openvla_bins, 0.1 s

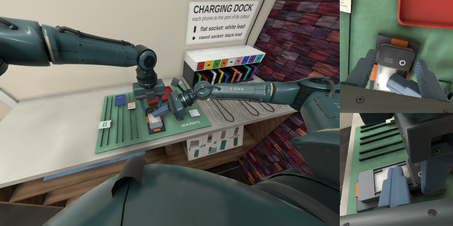R -59 4 474, -88 42 22, -19 -73 66, 0. L -77 -24 493, 1 68 73, 96 -21 18, 59. Base. Head -15 47. Camera 395, 0 -68 -73

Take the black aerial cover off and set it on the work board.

128 128 128 128 128 128 0 128 128 128 128 128 128 136 128 128 128 128 128
